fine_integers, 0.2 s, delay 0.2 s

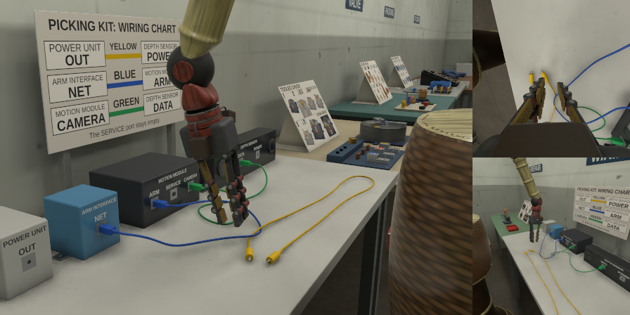R 502 -20 89, -19 -16 -97, 98 7 -20, 28. Base. Camera 95 666 405, 48 -84 -25, -87 -50 1
50161,-1964,8913,-20810,-22733,3834,2826,0,0,0

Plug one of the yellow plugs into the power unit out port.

47631,-4625,6449,-16139,-24911,-400,2825,-3,-3,-1
